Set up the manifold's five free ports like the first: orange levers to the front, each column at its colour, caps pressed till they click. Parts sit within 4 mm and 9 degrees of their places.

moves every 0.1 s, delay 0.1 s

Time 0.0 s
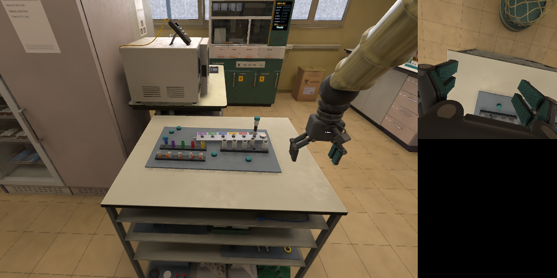C534 R582602373500600500401500513112e564464285

hold
B503500504
B512500515
B523501530
R498502505 B534501543
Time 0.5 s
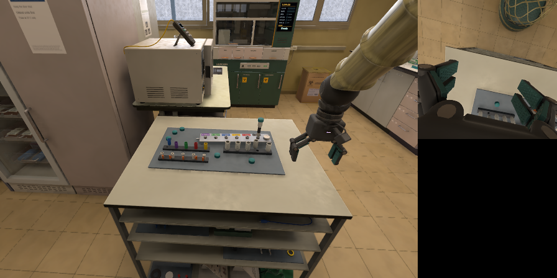C534 R582601374499600501401499513112e565464284

B543502553
B550503563
R498500501 B554503569
B557504571
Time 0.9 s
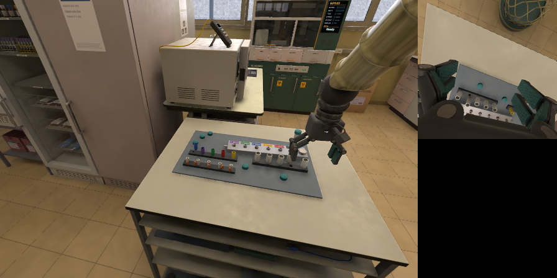C534 R582602373499600500401499513112e565464280

B557504572
B553503566
B548503559
B541502551
